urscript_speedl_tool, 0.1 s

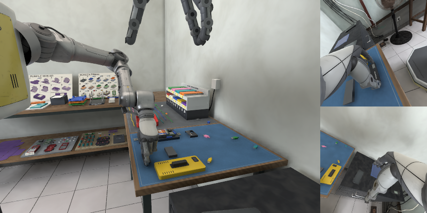R 10 -45 314, 0 100 0, 100 0 4, 104, tips 9 -10 133, 25 112 135, 7 113 135, -11 113 131. L -65 347 562, -8 100 -4, -32 1 95, 42, tips 12 -11 134, 17 -89 136, 7 -48 68, -11 -45 61. Base. Camera 364, 0 25 97, 100 2 0

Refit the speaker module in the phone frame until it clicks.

speedl(in_tool([0.000, 0.000, 0.000, 0.00, 0.00, 0.00]), a=5) # right
rq_move(0) # right
set_thumb([0.000, 0.000, 0.000]) # right
set_index([0.000, 0.000, 0.000]) # right
set_middle([0.000, 0.000, 0.000]) # right
set_ring([0.000, 0.000, 0.000]) # right
speedl(in_tool([0.007, 0.001, -0.029, 0.00, 0.00, 0.00]), a=5) # left
rq_move(189) # left
set_thumb([0.000, 0.000, 0.000]) # left
set_index([0.000, 0.000, 0.000]) # left
set_middle([0.000, 0.000, 0.000]) # left
set_ring([-0.010, -0.010, -0.009]) # left
set_base([0.000, 0.000, 0.00])
